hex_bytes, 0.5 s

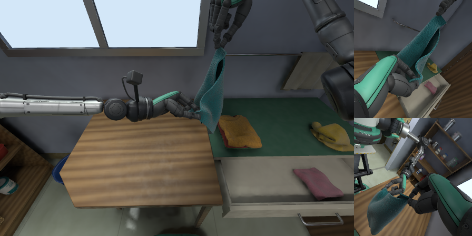R 111 118 391, -18 98 -10, -89 -21 -41, 0, tips 15 40 123, 17 56 125, 7 45 63, -10 43 56, -22 42 51. L 60 282 302, 88 38 -28, -31 2 -95, 0, tips 16 -38 123, 17 -52 124, 6 -45 63, -10 -43 56, -22 -42 51. Base. Head 0 41. Camera 1375, 0 70 71, 100 0 0

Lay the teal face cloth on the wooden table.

800800800800800800FFF8008008008008008008008008008008008008008008008668AB78D7776E5877FFF800800800800800800800800800800800800800800800800800800800800
